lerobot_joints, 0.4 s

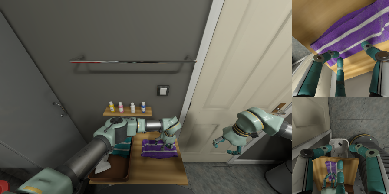R joints 78 79 -89 117 -128 93 42, 397 -425 183, 9 0 -100, -86 51 -8, 51, tips 0 -34 147, 29 17 146, -29 17 147. L joints 69 -9 -96 69 -145 96 142, 477 -139 61, 12 0 -99, 1 100 1, 45, tips 0 67 147, 11 -6 146, -10 -6 146. Torso joints 507. Base. Head 0 35. Camera 114 -4 709, 82 0 -58, 0 -100 0
{"right_j1.pos": 78.4, "right_j2.pos": 78.9, "right_j3.pos": -88.6, "right_j4.pos": 117.2, "right_j5.pos": -128.2, "right_j6.pos": 93.3, "right_j7.pos": 42.1, "right_grip.pos": 36, "right_thumb_x.pos": 0.0, "right_thumb_y.pos": -33.8, "right_thumb_z.pos": 146.5, "right_index_x.pos": 28.9, "right_index_y.pos": 16.8, "right_index_z.pos": 146.3, "right_middle_x.pos": -29.1, "right_middle_y.pos": 16.7, "right_middle_z.pos": 146.5, "left_j1.pos": 69.2, "left_j2.pos": -9.3, "left_j3.pos": -95.7, "left_j4.pos": 68.8, "left_j5.pos": -144.6, "left_j6.pos": 95.5, "left_j7.pos": 142.1, "left_grip.pos": 31, "left_thumb_x.pos": 0.0, "left_thumb_y.pos": 67.1, "left_thumb_z.pos": 147.1, "left_index_x.pos": 10.7, "left_index_y.pos": -6.0, "left_index_z.pos": 146.2, "left_middle_x.pos": -10.1, "left_middle_y.pos": -5.9, "left_middle_z.pos": 146.3, "t1.pos": 506.9, "forward.pos": 0.0, "left.pos": 0.0, "turn_left.pos": 0.0, "pan.pos": 0.0, "tilt.pos": 34.9}

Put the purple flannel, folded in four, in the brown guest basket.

{"right_j1.pos": 78.4, "right_j2.pos": 78.9, "right_j3.pos": -88.6, "right_j4.pos": 117.2, "right_j5.pos": -128.2, "right_j6.pos": 93.3, "right_j7.pos": 42.1, "right_grip.pos": 36, "right_thumb_x.pos": 0.0, "right_thumb_y.pos": -34.0, "right_thumb_z.pos": 146.6, "right_index_x.pos": 29.2, "right_index_y.pos": 17.1, "right_index_z.pos": 146.3, "right_middle_x.pos": -29.1, "right_middle_y.pos": 17.0, "right_middle_z.pos": 146.3, "left_j1.pos": 67.3, "left_j2.pos": -9.7, "left_j3.pos": -96.2, "left_j4.pos": 67.1, "left_j5.pos": -145.4, "left_j6.pos": 93.9, "left_j7.pos": 142.3, "left_grip.pos": 32, "left_thumb_x.pos": 0.0, "left_thumb_y.pos": 68.2, "left_thumb_z.pos": 146.7, "left_index_x.pos": 10.5, "left_index_y.pos": -6.0, "left_index_z.pos": 146.2, "left_middle_x.pos": -9.7, "left_middle_y.pos": -6.3, "left_middle_z.pos": 146.2, "t1.pos": 506.9, "forward.pos": 0.0, "left.pos": 0.0, "turn_left.pos": 0.0, "pan.pos": -0.1, "tilt.pos": 34.9}
